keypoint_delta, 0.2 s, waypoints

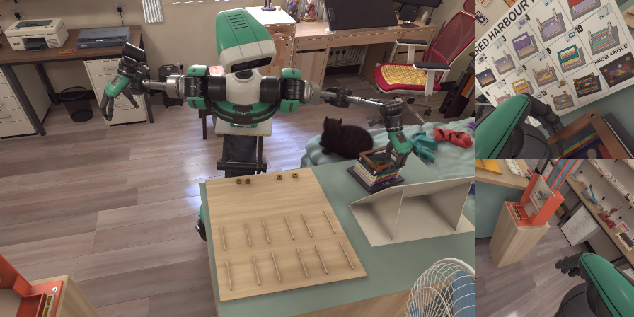R -442 616 974, 0 100 0, -71 0 -71, 96, tips 15 -12 123, 21 106 124, 4 106 125, -13 107 122, -28 104 102. L 622 810 889, 0 100 0, -37 0 93, 10, tips 14 -34 124, 23 -59 125, 7 -59 126, -10 -43 56, -22 -42 51. Base. Camera 925, 0 66 75, 100 0 0

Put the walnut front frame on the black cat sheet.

R500500500t500500500 L500503500504501491497501509t501490497i499504499m500504498r500501500l500500500
